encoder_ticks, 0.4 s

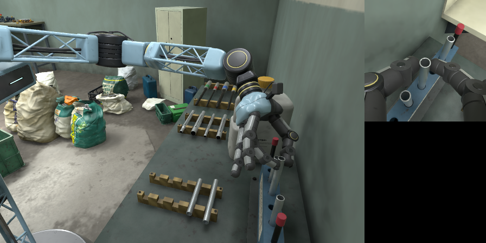R joints -52 102 -92 81 -124 -53 -32, 889 -50 1029, 25 -80 -55, -95 -32 3, 10, tips 0 -19 176, 30 95 176, 0 15 178, -30 103 174. Torso joints 652. Camera 677 -473 1364, -3 87 -49, 100 3 0
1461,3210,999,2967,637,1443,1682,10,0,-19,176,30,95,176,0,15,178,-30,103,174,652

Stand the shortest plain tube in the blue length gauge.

1471,3202,1003,2952,634,1424,1694,0,0,-10,173,30,95,176,0,0,172,-30,108,169,652
